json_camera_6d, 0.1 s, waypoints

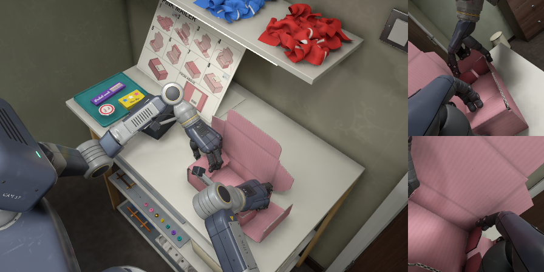R 125 187 986, 12 56 82, 80 -55 26, 96, tips 16 -11 122, 23 106 124, 6 107 125, -10 40 66, -22 39 60. L 12 87 1069, 16 77 61, -70 -35 63, 42, tips 15 -8 125, 23 -65 125, 6 -66 124, -10 -41 61, -21 -40 55. Base. Camera 925, 4 -65 -76
{"right": {"position": [0.125, 0.187, 0.986], "rotation": [-0.592, -0.626, 0.508, 0.798, -0.545, 0.258], "gripper": 0.096, "thumb": [0.016, -0.011, 0.122], "index": [0.023, 0.106, 0.124], "middle": [0.006, 0.107, 0.125], "ring": [-0.010, 0.040, 0.066], "little": [-0.022, 0.039, 0.060]}, "left": {"position": [0.012, 0.087, 1.069], "rotation": [-0.699, 0.528, -0.483, -0.697, -0.349, 0.627], "gripper": 0.042, "thumb": [0.015, -0.008, 0.125], "index": [0.023, -0.065, 0.125], "middle": [0.006, -0.066, 0.124], "ring": [-0.010, -0.041, 0.061], "little": [-0.021, -0.040, 0.055]}, "base": [0.000, 0.000, 0.000]}

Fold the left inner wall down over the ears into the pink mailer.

{"right": {"position": [0.123, 0.198, 0.995], "rotation": [-0.589, -0.628, 0.508, 0.806, -0.504, 0.310], "gripper": 0.087, "thumb": [0.016, -0.008, 0.123], "index": [0.023, 0.106, 0.124], "middle": [0.007, 0.087, 0.128], "ring": [-0.010, 0.039, 0.065], "little": [-0.021, 0.039, 0.060]}, "left": {"position": [0.010, 0.090, 1.074], "rotation": [-0.699, 0.524, -0.487, -0.703, -0.377, 0.603], "gripper": 0.033, "thumb": [0.016, -0.013, 0.125], "index": [0.023, -0.059, 0.124], "middle": [0.006, -0.061, 0.124], "ring": [-0.010, -0.041, 0.061], "little": [-0.021, -0.040, 0.055]}, "base": [0.000, 0.000, 0.000]}
